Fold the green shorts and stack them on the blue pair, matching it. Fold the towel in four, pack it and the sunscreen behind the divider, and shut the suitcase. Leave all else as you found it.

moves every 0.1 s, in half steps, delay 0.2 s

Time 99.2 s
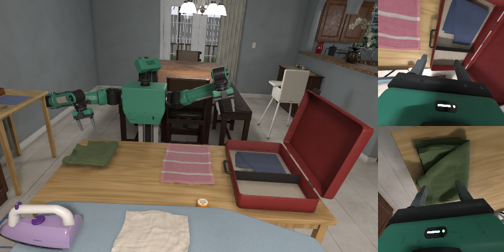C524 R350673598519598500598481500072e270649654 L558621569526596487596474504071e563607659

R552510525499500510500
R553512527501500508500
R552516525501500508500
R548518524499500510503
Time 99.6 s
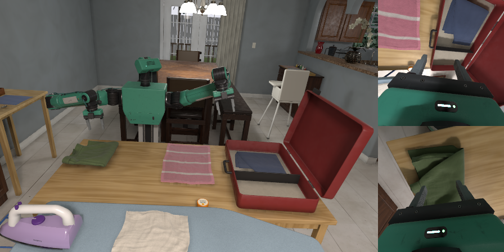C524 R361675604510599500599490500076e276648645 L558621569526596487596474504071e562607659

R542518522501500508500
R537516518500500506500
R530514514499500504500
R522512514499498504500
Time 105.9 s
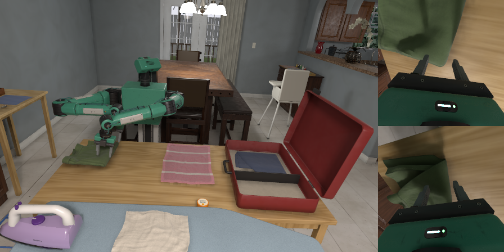C524 R384696606486599500599514500061e300647620 L383696559485599500599515500062e472630605

R504498501 L506498502
L506498502
R503498503
hold
hold
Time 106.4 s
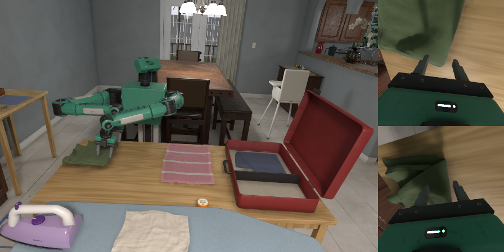C524 R385696606486599500599514500061e301647620 L384696559485599500599515500062e473630605

R503514503 L502514501
R503530503 L503530503
R502540501 L503540503
R502540501499500502500 L503540503
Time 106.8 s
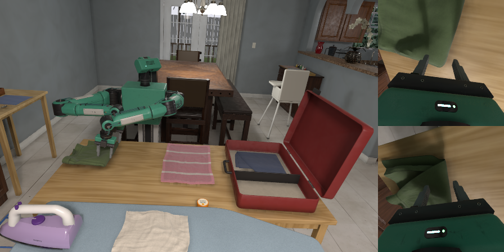C524 R385698607486599500599514500061e301647620 L384698559485599500599515500062e473631605

R502538501 L503538503
R502534501 L503532503
R502520501500498500500 L502520501
R502506501 Le494504500
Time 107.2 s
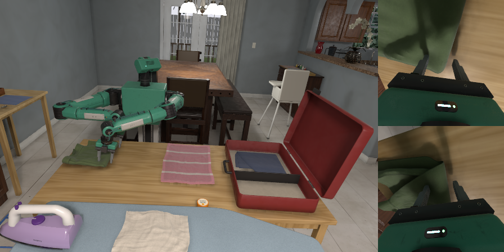C524 R385707606485599500599515500061e301652620 L384707559485599500599515500062e473636604

hold
hold
hold
R502500501 L503502503
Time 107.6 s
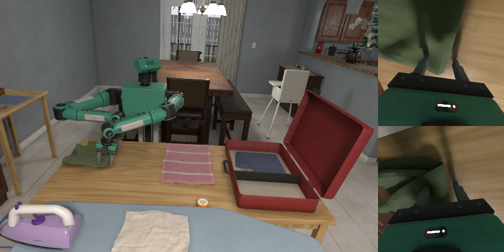C524 R385709607485599500599515501061e301654620 L384709559485599500599515500062e473637604

R502502501
R500504503 L502504501
R500504503
R502504501
R500504500
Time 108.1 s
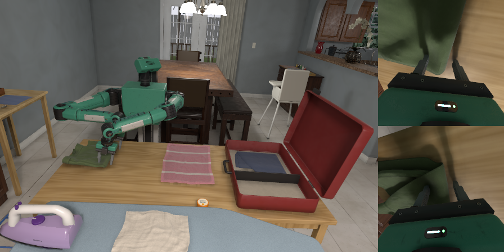C524 R385710607485599500599515501061e301654620 L384709559485599500599515500062e473637604

R500504500
hold
R502502501
L503504503
R500504503
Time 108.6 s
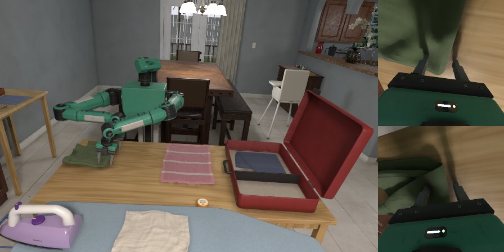C524 R385711606485599500599515501061e301655620 L384709559485599500599515500062e473637604

L502504501
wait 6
L504504501499500502500
R502504501500500500496 L504506501500500506495
L503506503500500506500
R500502503500500500491 L502504501502500501495
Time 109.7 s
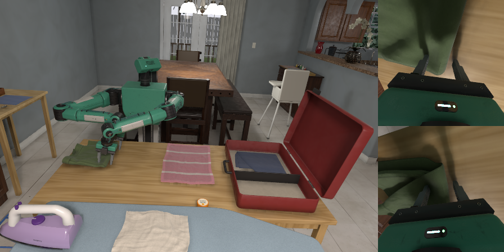C524 R385711606485599500599515500061e300655620 L384709559484599499599516500062e473637603

R499502502 L500504500
R496502502500500503495 L499502502500500500494
R494502500 L496502502500500503500
R496502502500500503492 L496502502500500503495
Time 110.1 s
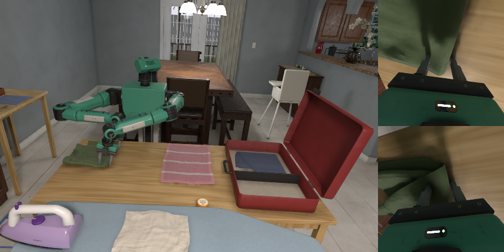C524 R384711607486599500599514500047e300655621 L383709559481598500598519500047e475638603

R493502502500500503500 L495502503500500503500
R493502502500500503495 L495500503500500503492
R493502502499500504500 L495500503500500503500
R496502502500500506494 L495502503500500503495
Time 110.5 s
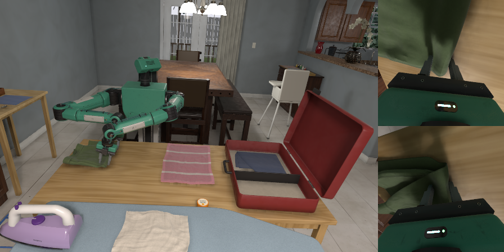C524 R383711606484599500599516500039e300655621 L382710559479598500598521500042e475639603

R496502502 L493502502500500506500
R493502502502502504493 L494500500500500506494
R493502502500500506500 L496500502499500507500
R493504502499500507493 L493502502499500507494
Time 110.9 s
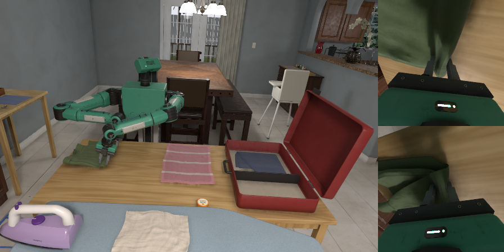C524 R382711606481598500598519501031e300654620 L381710559476597500597524500030e475640603

R493502502499500507500 L493502502501500508500
R493502502501500508492 L493502502501500508493
R493502502501500508500 L493500502501500511500
R493502502501500511494 L495502503500500513492
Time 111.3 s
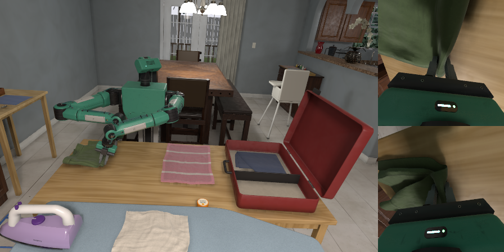C524 R381711607476597500597524500021e301654620 L380710559471596500596529500021e477642603

R493502502499500510500 L496502502501500508500
R496504502499500507500
hold
R497502503502502501494 L499502502500500497494
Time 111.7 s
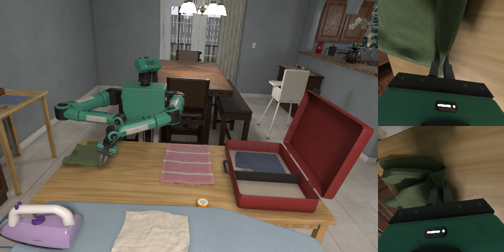C524 R380710606470595500595530500012e304653618 L379709559464593500593536500013e480644602

hold
R499504502501500498495 L500506503500500494494
R499504502501500498495 L500506503501500496494
R499504502500500500495 L502504501500500497495
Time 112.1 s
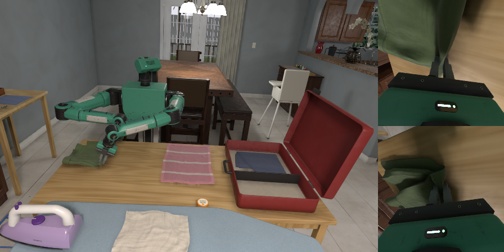C524 R380710607468595500595532500011e304653618 L379709559464593500593536500011e479643602

R499504502
hold
hold
hold
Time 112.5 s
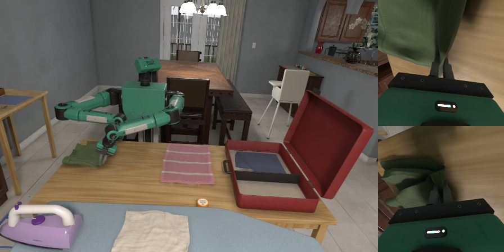C524 R379710606469595500595531500011e304653618 L379709559466594500594534500011e479643602

R496494502e499490502 L499496502e494506500
R493482502500500503500e500472500 L499484502501500496500e484496500
R493472502e499456502 L496474502e483486501
R495462503e497444503 L493464502e485480503
R493454505e495438509 L495456503
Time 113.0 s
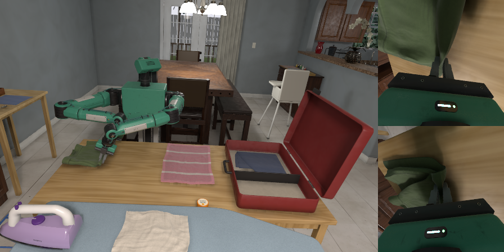C524 R378708606468595500595532500010e304650618 L378707559467595500595533500010e478643603

R492448504e495434512 L493446502
R489444501e491434516 L492442501
R486438501e492430522 L489438501
R485432503e491432526 L486432501
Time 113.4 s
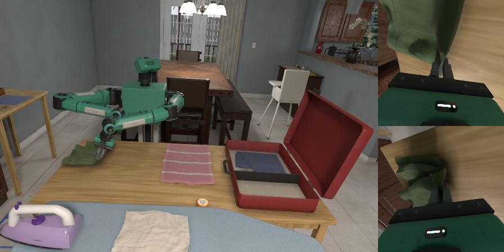C524 R377698607468595500595532500010e303637620 L376698559468595500595532500010e476637603

R485426503e488444527 L486428501
R482422503e489438532 L482424500
R479424503502500501500e486442535 L479424500
R477424502e485448537 L479424500
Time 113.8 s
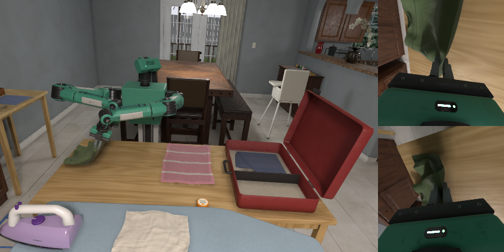C524 R373684606468595500595532500010e300623625 L373683559467595500595533500010e472631605

R480424502e489446538 L480424502498500499500
R483428501e493444539 L483430501
R487434503e499444538 L489436501
R495440503500498500500e502456528 L500442500500498500500
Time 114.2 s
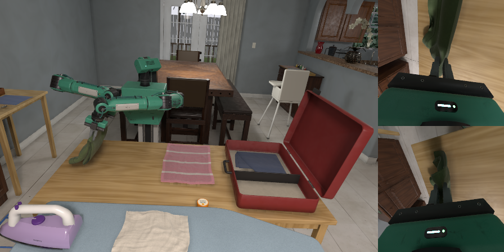C524 R368668606468595500595532500010e297610634 L368668559468595500595532500010e466624607

R502446501500496500500e508460522 L510446501500496500500
R506450500500492500500e513460522 L520450498499492502500
R508450496500488500500e513468516 L529450496499486502500
R509450495499484502500e511480509 L539452497500482500500
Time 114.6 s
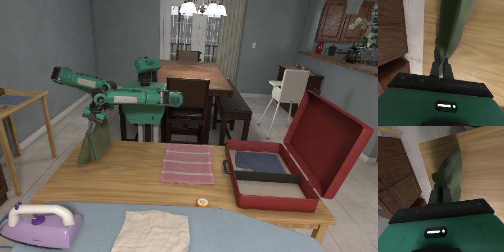C524 R366656606468595499595532503010e297599641 L368656559468595500595532502010e462618610

R511454493499480502500e512476510 L544454495500480500500
R513458490502478501500e517470514 L549458494500478500500
R515460489502476501500e515474510 L555460494500476500500
R516464487500476500500 L556466495500476500500
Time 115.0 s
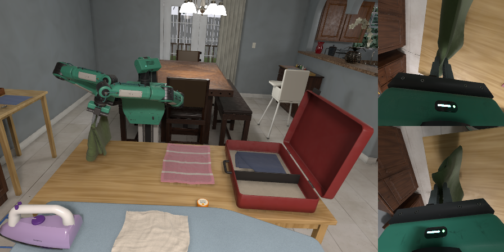C524 R368646604468595495594532515010e300593645 L375646557468595495594532514010e468612611

R514470486500476500500 L555468494500476500500
R514476486500478500500 L552476494500478500500
R516480484499480502500 L549482494500480500500
R518484484499482502500 L548484493500480500500
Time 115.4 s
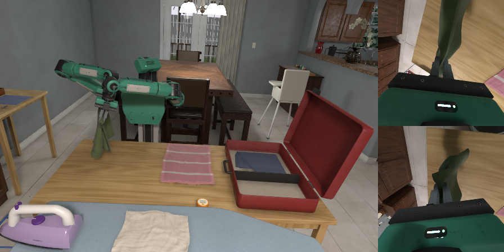C524 R371639601470595490589532531010e302589646 L386639556470595490590532530009e478607612

R520486483500482500500 L548486493500482500500
R520488480500482500500 L546488492500482500500e530488507
R518488479500482500500 L547488490500482500500
R519488477500484500500 L547486490500482500500
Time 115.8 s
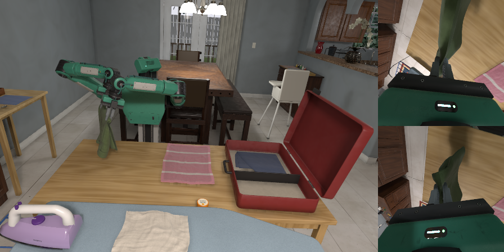C524 R375636597471595486584532543010e305589644 L396636554471595486585532542009e486604614

R519488474499484502500 L547488487500482500500
R522490471499482502500 L548490486500482500500
R522490471500482500500e520500485 L547490485498482499500
R523490470500484500500 L547488485498482499500
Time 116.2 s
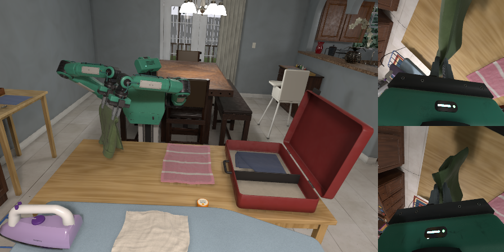C524 R379634591473595482578532553010e308589641 L405634552473595483579532553009e493602615

R524488468500484500500 L548488483500482500500
R524490465500482500500 L549490481500482500500e520494507
R524492462499482502500 L548492480500482500500
R525492461499484502500 L548492480498482499500
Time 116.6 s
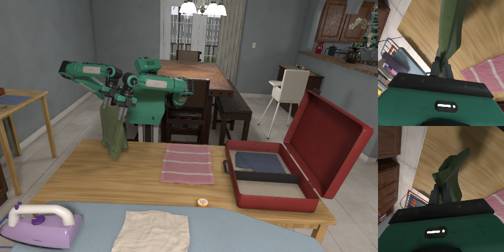C524 R384632584476595479571532563009e312589638 L415632548476595479571532563009e498601617

R528492461500484500500 L549492479498482499500
R528492458500484500500 L551492477500482500500
R529494456497482500500 L549492476500482500500
R529494456497482500500e532506477 L549494476498482499500
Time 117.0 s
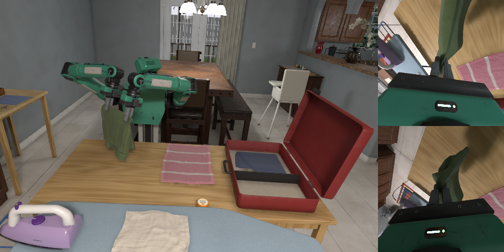C524 R389631575479595476562532572009e318590633 L425631544479595476563532571009e503599618

R527494455500484500500e536506478 L549494476498484499500
R530494452500484500500e539510475 L550492474500484500500
R531496450500484500500e542512472 L550494471500482500500
R531496450499484502500 L547496472498482499500
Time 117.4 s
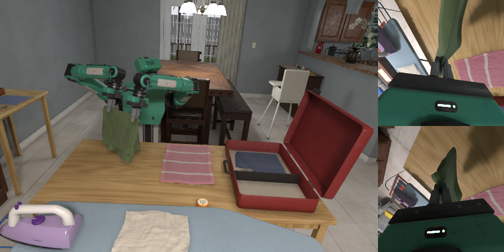C524 R396630565482595474553532579008e325591629 L435630538482595474554532578009e506600619

R527496455499486502500 L545496475498484499500
R526498459499488502500 L541496477498486499500e498502499
R524498462498488499500 L536496478500488500500e496502499
R521498465498490499500 L532496480500490500500
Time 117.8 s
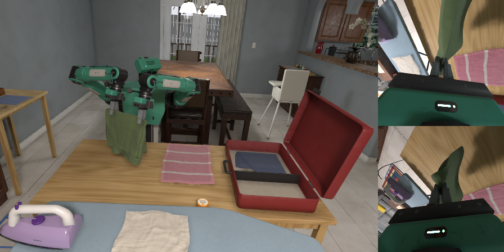C524 R402629555485595472543532584008e333593624 L444629533485595472544532584009e508600619

R517498470500492500500 L527496483498490499500
R515498476499492502500 L524498487498492499500
R510498482499494502500 L519498490500494500500
R505498491 L511498496500496500500
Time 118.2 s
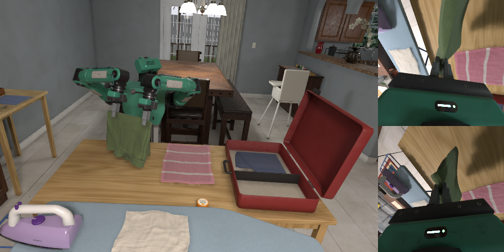C524 R407629547488595471537531587008e340595620 L450629528487595471538532587009e508600619

hold
hold
hold
hold
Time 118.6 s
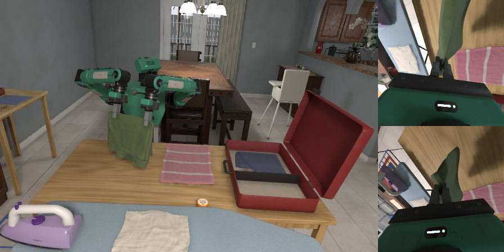C524 R409629545488595470535532588008e343596619 L452629527488595471536532588009e509600619

hold
hold
hold
hold
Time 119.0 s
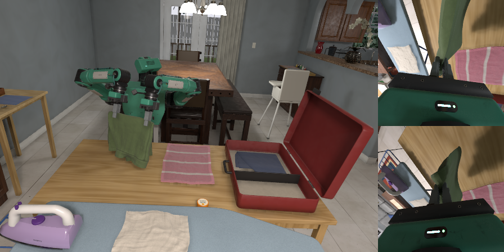C524 R409629545488595470535532588008e343596619 L452629527488595471536532588009e509600619

hold
hold
B500502500
B501507503
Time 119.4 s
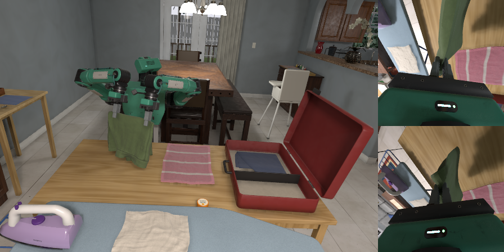C524 R409629545488595470535532588008e343596619 L452629527488595471536532588009e509600619

L502498501 B503514506
B504522510
B505531513
B507539517
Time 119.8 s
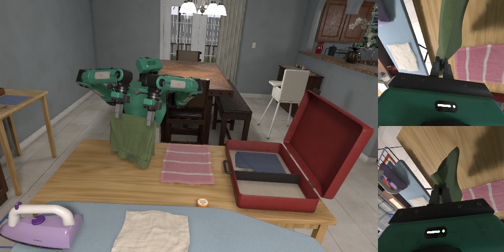C524 R414629545488595470534532588008e347596618 L458629527489595470535532588009e512600619

L507498504 B508545520
B509551523
B509556524
B510561526
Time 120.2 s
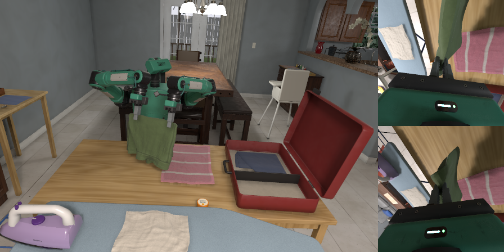C524 R441629542490595470530532590008e368596612 L486629526490595470530532590009e533600621

B510565529
B511569531
B511570531
B512571531
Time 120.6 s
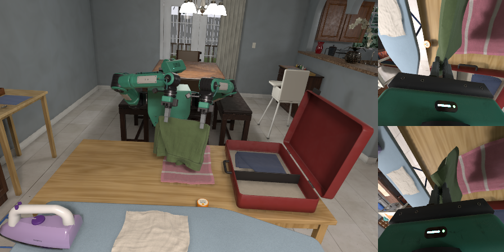C524 R482629540492595469522532592008e402596605 L528629528492595469523532592009e566600627

B512571531
B511570530
B511568530
B510564529
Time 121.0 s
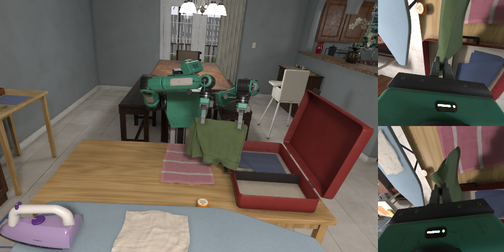C524 R529629542495595468514532594008e443596599 L576629535495595469514532594009e604600636

B510560527
B509555524
B508549521
B507543519
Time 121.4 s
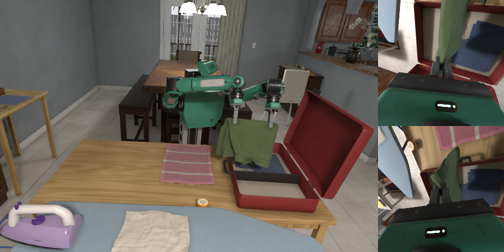C524 R571629548498595468506532594008e481596597 L618629545497595468506532595009e639600648

B506535516
B505528513
B504520509
B502511505
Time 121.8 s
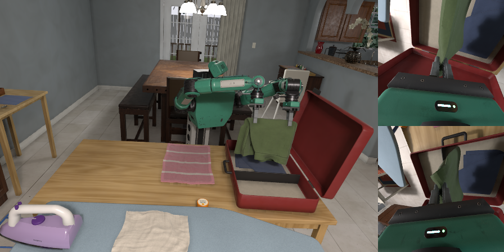C524 R597629554499595468501532595008e506596598 L645629553499595468501532595009e661600658

hold
hold
hold
hold
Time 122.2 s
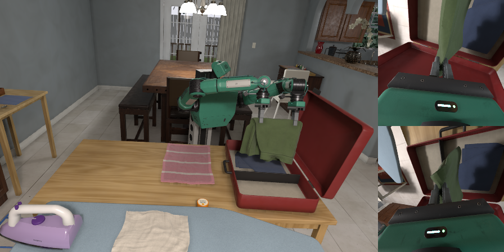C524 R603629555500595468499532595008e514596599 L651629555500595468500532595009e667600661

R500500503500500500500
hold
R494498500
hold
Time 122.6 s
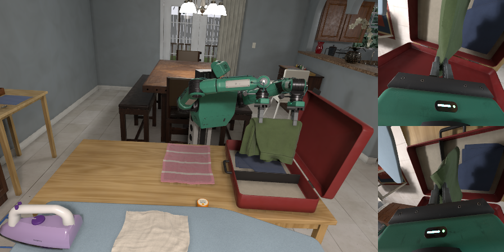C524 R603629555500595468499532595008e514596599 L650629555500595468500532595009e667600661

hold
hold
R499498502 L497498503
hold
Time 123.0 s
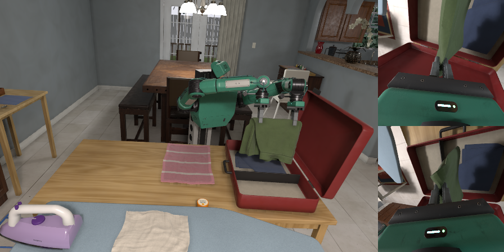C524 R603629555500595468499532595008e514596599 L650629555500595468500532595009e667600661

hold
hold
hold
hold
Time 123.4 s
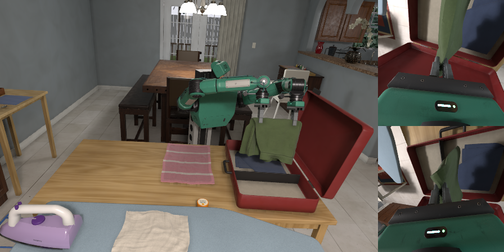C524 R603629555500595468500532595008e514596599 L650629555500595468500532595009e667600661

hold
hold
hold
hold
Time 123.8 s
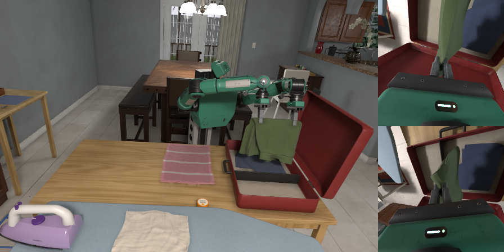C524 R603629555500595468500532595008e514596598 L650629555500595468500532595009e667600661

R497498500 L500498500
R495502491 L498502490
R494508476500502500500 L495508475497502500500
R492518462497504500500 L492518462
R493524455 L492524454496502499500
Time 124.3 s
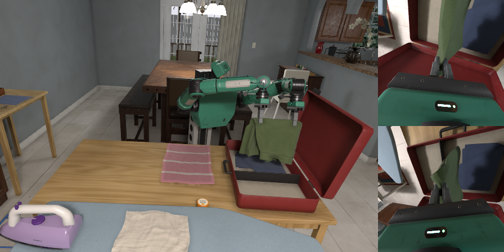C524 R603629554500595468500532595008e514596598 L650629554500595468500532595009e667601660

R492530454494500500500 L492526454
R493530458494500500500 L492530460494500500500
R494534464494500500500 L491532464494500500500
R494536469494500500500e505518491 L494534469494500500500
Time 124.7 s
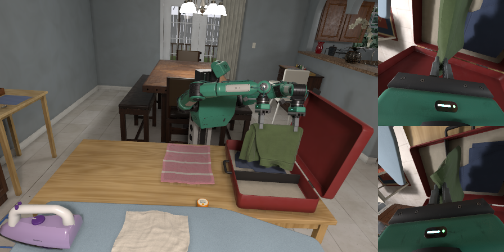C524 R602635545499594466501534594008e515600596 L649635544499594466502534594009e661606653

R495538475494500500500 L495538475493500499500
R497540479493500499500 L497540479493500499500e496524486
R499546483493500499500 L499544483493500499500e500524487
R497548485493500499500 L497550485493500502500e505526491
